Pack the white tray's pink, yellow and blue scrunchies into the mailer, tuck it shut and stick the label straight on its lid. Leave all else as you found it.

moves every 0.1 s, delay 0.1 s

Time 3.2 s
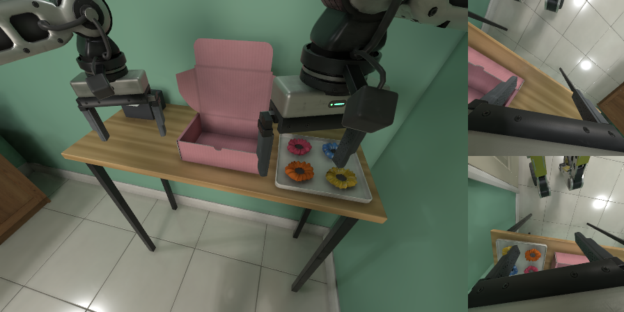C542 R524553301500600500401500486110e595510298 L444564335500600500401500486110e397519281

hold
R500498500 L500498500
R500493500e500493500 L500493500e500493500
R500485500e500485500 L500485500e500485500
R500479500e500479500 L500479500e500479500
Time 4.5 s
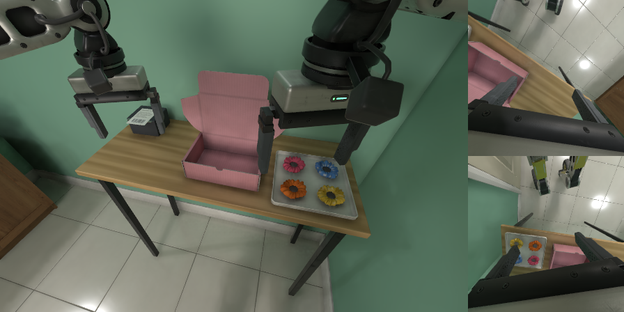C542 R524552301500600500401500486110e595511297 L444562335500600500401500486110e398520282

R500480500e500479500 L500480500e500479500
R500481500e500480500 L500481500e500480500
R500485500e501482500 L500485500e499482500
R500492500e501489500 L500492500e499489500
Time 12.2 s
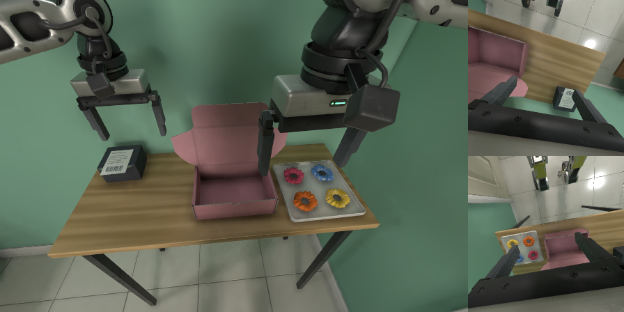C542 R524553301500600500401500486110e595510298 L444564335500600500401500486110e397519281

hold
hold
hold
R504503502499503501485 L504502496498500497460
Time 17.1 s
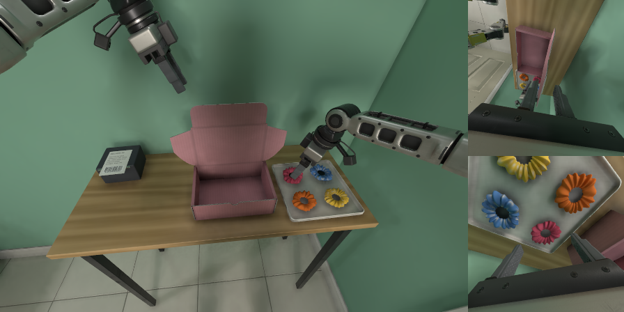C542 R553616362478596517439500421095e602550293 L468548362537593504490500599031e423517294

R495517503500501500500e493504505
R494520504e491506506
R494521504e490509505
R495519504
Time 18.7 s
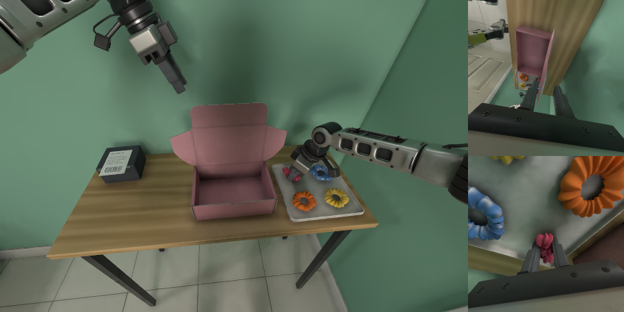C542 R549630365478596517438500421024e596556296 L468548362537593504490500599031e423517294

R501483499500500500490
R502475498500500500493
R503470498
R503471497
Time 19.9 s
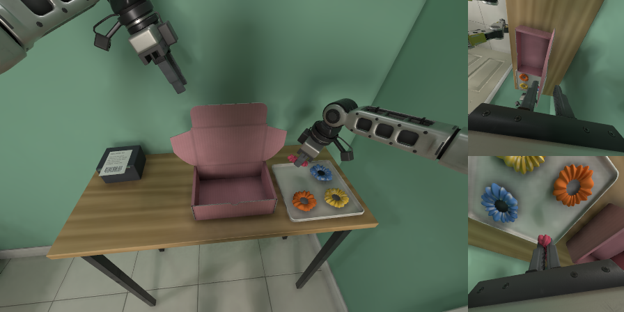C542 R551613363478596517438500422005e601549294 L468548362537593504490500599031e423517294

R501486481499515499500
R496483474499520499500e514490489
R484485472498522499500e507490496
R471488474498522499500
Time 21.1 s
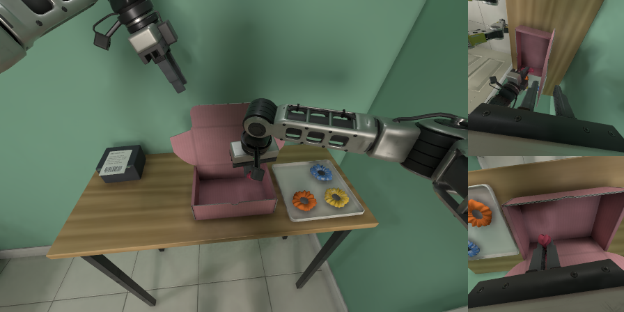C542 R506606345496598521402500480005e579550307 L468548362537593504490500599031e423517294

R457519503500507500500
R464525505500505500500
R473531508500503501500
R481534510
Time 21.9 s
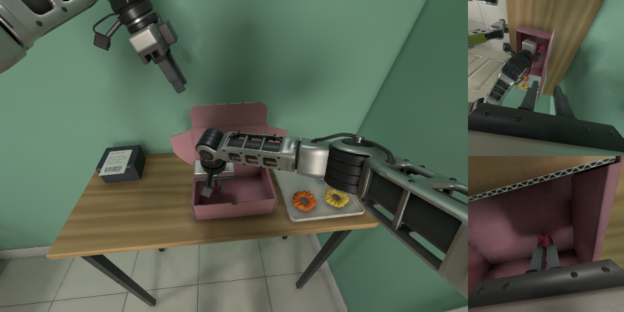C542 R484627350498598520400500490005e550560309 L468548362537593504490500599031e423517294

R500506502500500500540
R501502501500500500540
R500500500501500500525
R500500500
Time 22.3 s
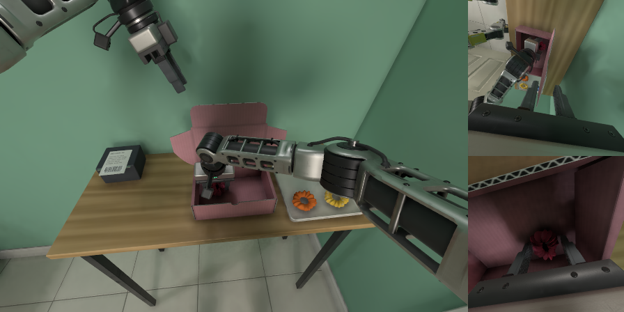C542 R484630351498598520400500490069e548561308 L468548362537593504490500599031e423517294

hold
hold
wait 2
R502494498
R505485496
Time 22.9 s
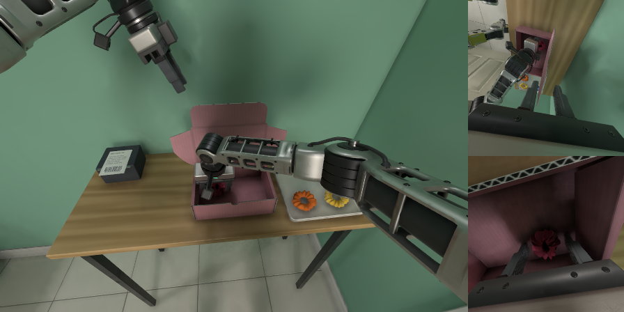C542 R484630351498598521400500490070e548561308 L468548362537593504490500599031e423517294

R509473493e518486506
R514465490
R522463490499498500500
R530467492499496500525
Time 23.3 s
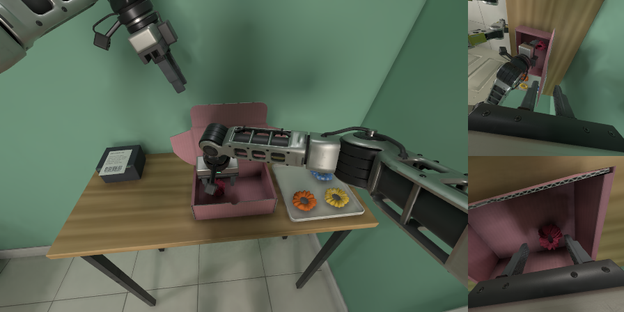C542 R488619348498598521400500490070e555556310 L468548362538593504490500599031e423517294

R539476495499494499500
R547484497499492499500
R554491499499490499500e551489487
R559495501499489500500e553489482
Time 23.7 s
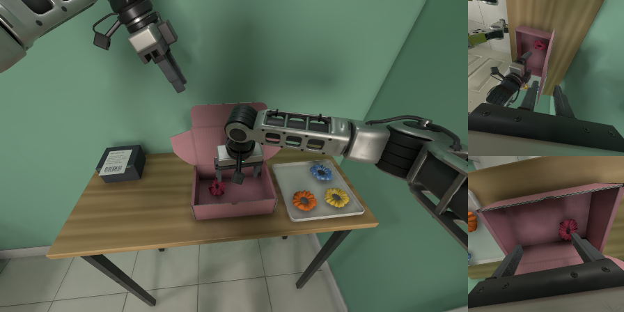C542 R504608345497598520402500482095e573552309 L468548362538593504490500599031e423517294

R560498501498489500500e551490478 Le499496499
R560500500498488499500
R560501498499486499500
R560504497499485499500
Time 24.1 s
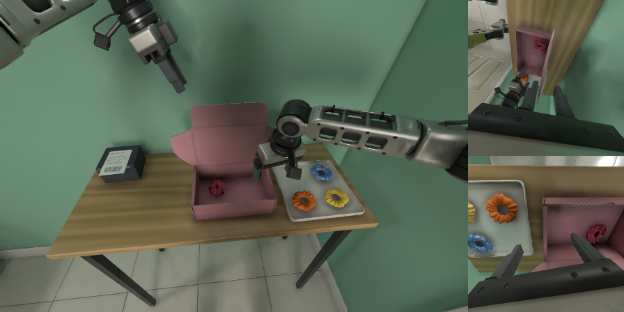C542 R529607346494598518406500466095e595547300 L468548362538593504490500599031e423516294

R559507496499484499500
R559509494498483499500
R559511493498481499500
R557513492498481499500
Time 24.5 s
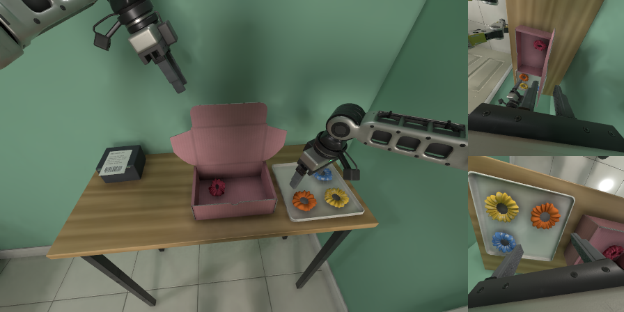C542 R555610344491599514417500445095e610545286 L468548362538593504490500599031e423516294

R551512493499483499500
R543509494499485499500
R530506496499489499500
R518504497500493499500
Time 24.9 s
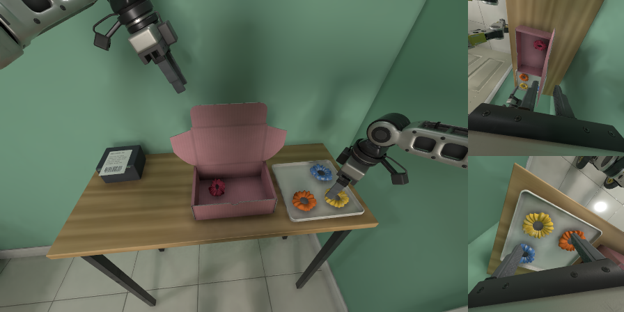C542 R577614341489599510433500425095e618542275 L468548362538593504490500599031e423516294

R509502499
hold
hold
hold
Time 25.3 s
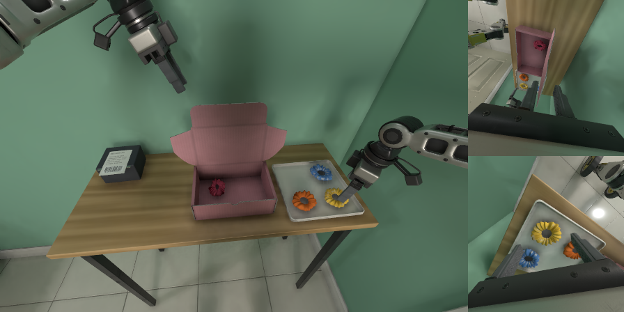C542 R582616340489599509438500421095e619542273 L468548362537593504490500599031e423516294

hold
R499505500
R498511501
R497517502
R496521503e495505508
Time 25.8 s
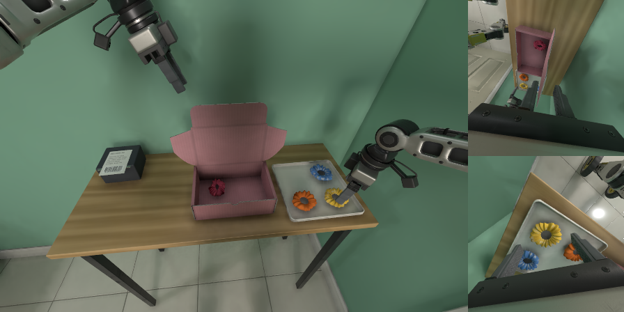C542 R581619340489599509438500421095e618543274 L468548362537593504490500599031e423516294

R497522503e494505509
R497520503
R498516501
R499511501500500500460
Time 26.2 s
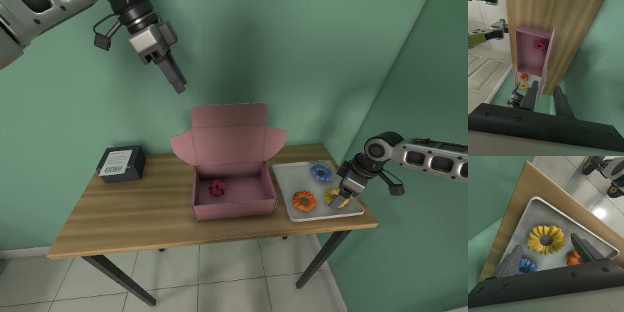C542 R580628342489599509438500421095e616545277 L468548362537593504490500599031e423516294

R500507501500500500460
R499505501500500500460
R499503500500500500490
R500501500500500500490
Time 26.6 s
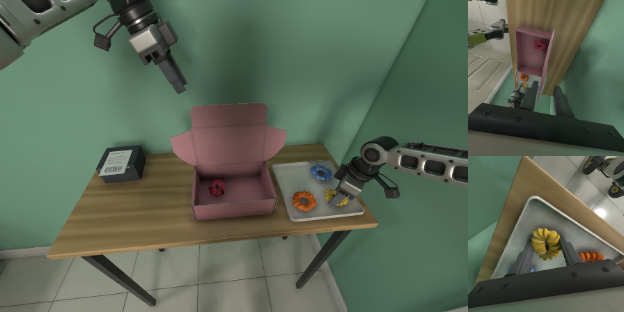C542 R579631342489599509438500421050e615547278 L468548362537593504490500599031e423516294

R501500500500500500490
R500500500500500500490
R500500499500500500490
R500499499500500500490
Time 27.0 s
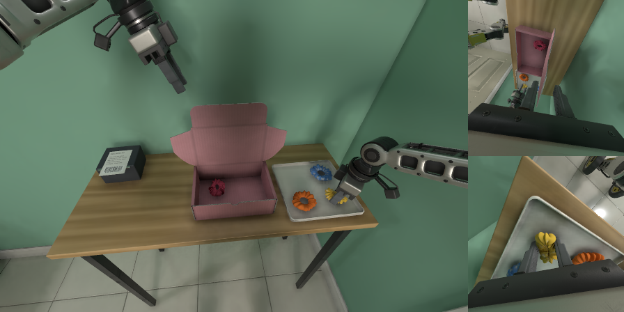C542 R579631342489599509438500421030e615547278 L468548362537593504490500599031e423516294

R501496500500500500490
R500491500500500500490
R500482500500500500490
R501474499500500500495
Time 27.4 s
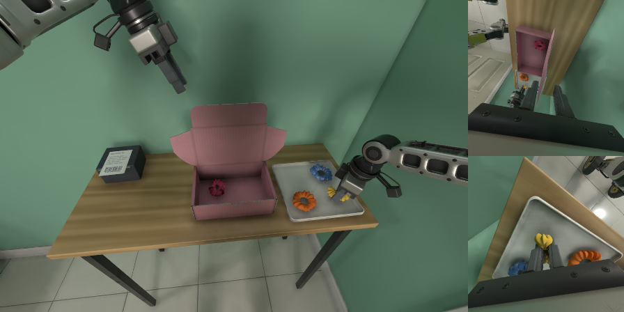C542 R580628342489599509438500421010e616546277 L468548362537593504490500599031e423516294

R502470499
R501471499
R501477500
R501485500
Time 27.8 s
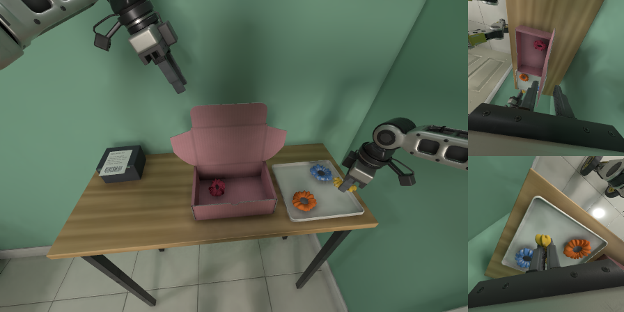C542 R580616341489599509438500421005e618543275 L468548362537593504490500599031e423516294

R501493499
hold
hold
hold
R492499501500502500500
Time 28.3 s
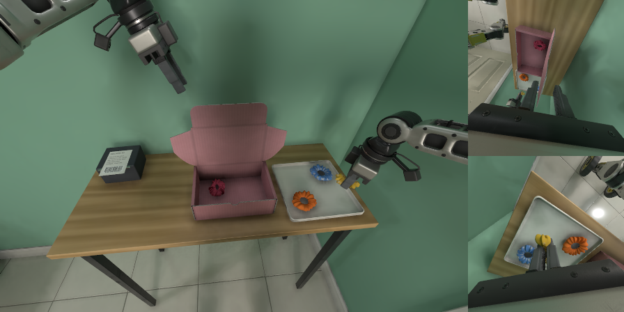C542 R580613341489599509438500421005e619541274 L468548362537593504490500599031e423516294

R482496502500504500500
R467492505500507500500
R454489506501509501500e487503521
R445487506501511501500e482501527
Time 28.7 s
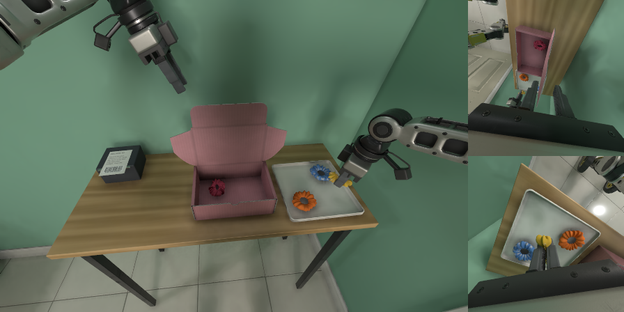C542 R573612342490599509434500425005e616542277 L468548362537593504490500599031e423516294

R442487506501512500500
R441489506501514501500
R441492506501517501500
R441495505502521501500
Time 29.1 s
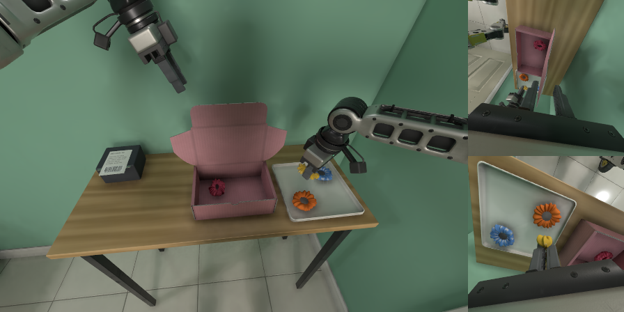C542 R549606345491599513422501438005e607544290 L468548362537593504490500599031e423516294

R441499503502523501500
R444505503502524501500
R450511504502523502500e458510522
R460518506502520502500e463510516
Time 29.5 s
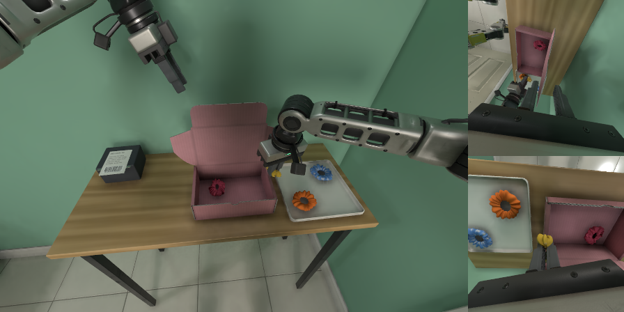C542 R524606346495598518406501466005e590548303 L468548362537593504490500599031e423516294

R470524508501515501500
R481532509501509500500
R490536511501505500500
R496534510
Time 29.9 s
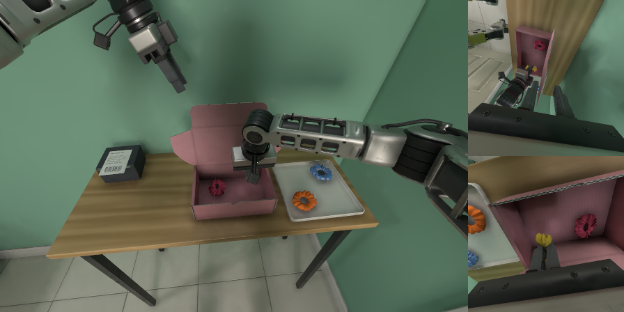C542 R510616350498598520401501488005e576553308 L468548362537593504490500599031e423516294

R499529508
R500520505
R500512503500500501540
R500506501500500501540
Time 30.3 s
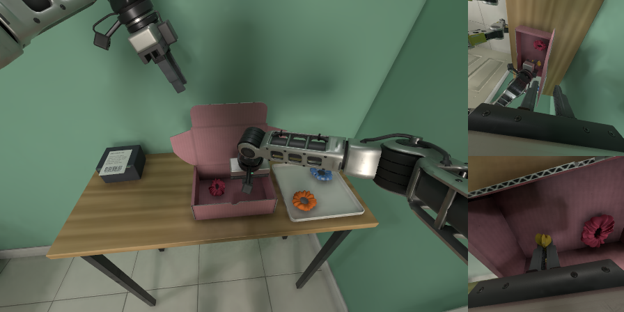C542 R509628353498598521400500490005e571559307 L468548362537593504490500599031e423516294

R500502500500500500540
R500500500500500500525
hold
hold
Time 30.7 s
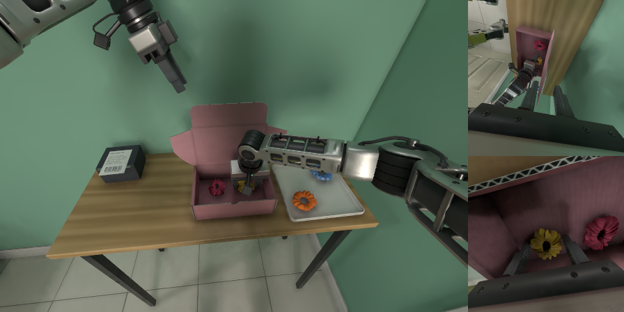C542 R509630353498598521400500490070e571560307 L468548362537593504490500599031e423516294

hold
hold
R500494499
R501486496
R502473492
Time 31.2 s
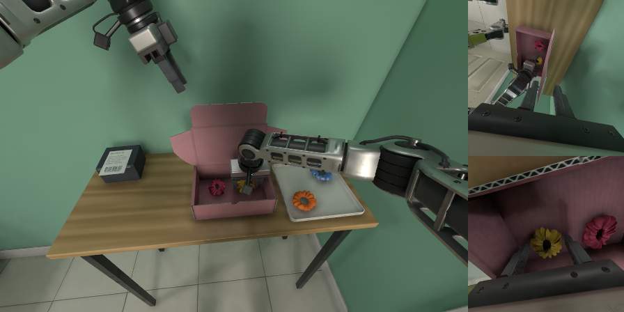C542 R509628353498598521400500490070e571560307 L468548362537593504490500599031e423516294

R504464489500499500500e514482502
R511462489500497499500e520479500
R521467489499494499525
R533476492499490499500
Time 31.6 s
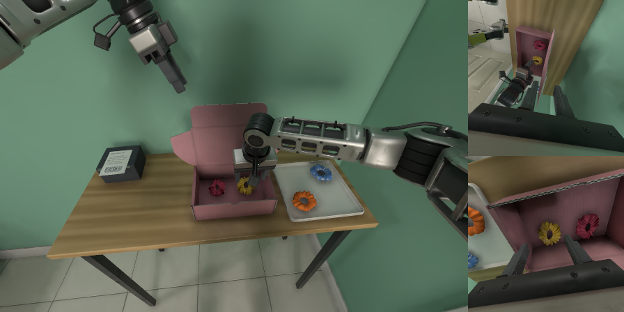C542 R512614349498598521401500487074e577553307 L468548362538593504490500599031e423516294

R543483496499488500500
R551491499498485499500
R555496503498484499500
R557500507498483499500
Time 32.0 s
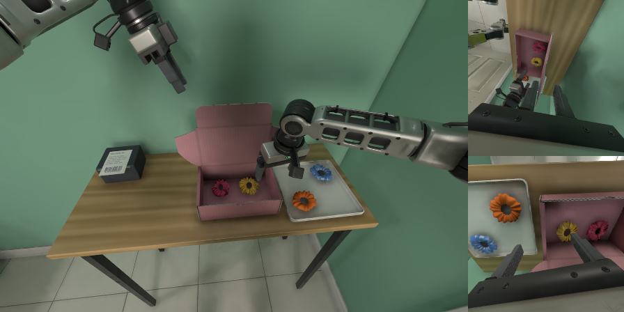C542 R531607347495598518405501468095e593548300 L468548362538593504490500599031e423516294

R558501509498483499500
R556503514499484499500e523491480
R554505518499484499500e515493486
R551509523499482499500e506499494
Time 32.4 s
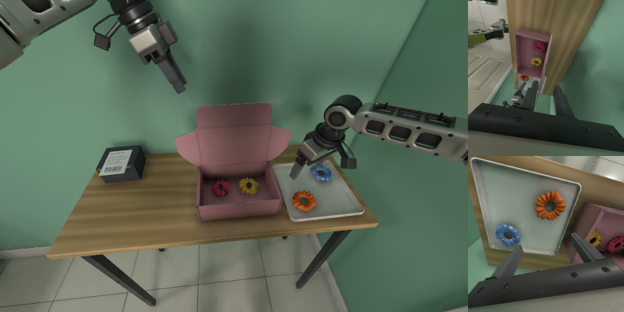C542 R556608352492599515416501446095e606545291 L468548362538593504490500599031e423516294

R546513526499482499500e498502502
R538514527499483499500
R529513525499485499500
R519511518499489499500
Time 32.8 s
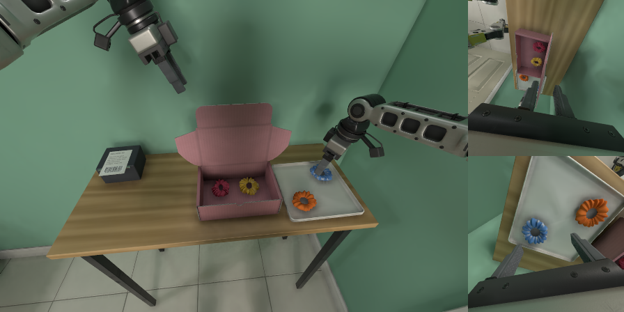C542 R574613363489599510432500427095e606545290 L468548362537593504490500599031e423516294

R511507512500493499500
R505503506
hold
hold
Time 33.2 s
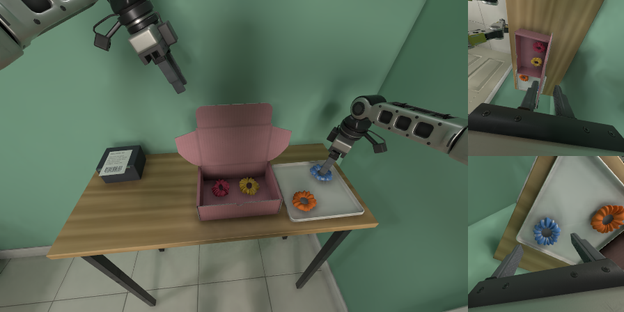C542 R578616367489599509438500421095e602547294 L468548362537593504490500599031e423516294

R499505501
R499510502
R498517503
R498522503
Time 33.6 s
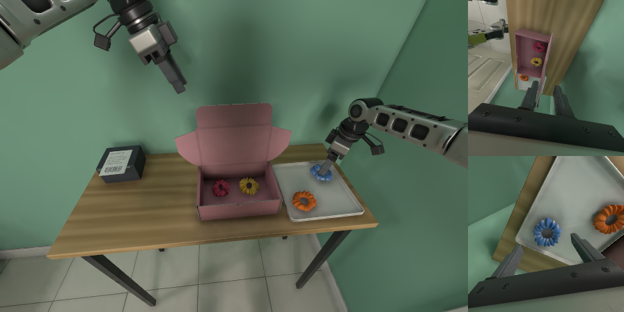C542 R578619368489599509438500422095e601548294 L468548362537593504490500599031e423516294

R498522503
R498520502
R498515502
R498511501500500500460
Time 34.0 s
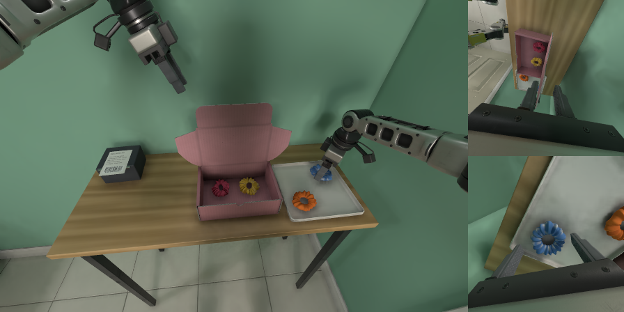C542 R577628369489599509438500422095e597552296 L468548362537593504490500599031e423516294

R499507501500500500460
R499505501500500500460
R500503501500500500460
R500501500500500500490
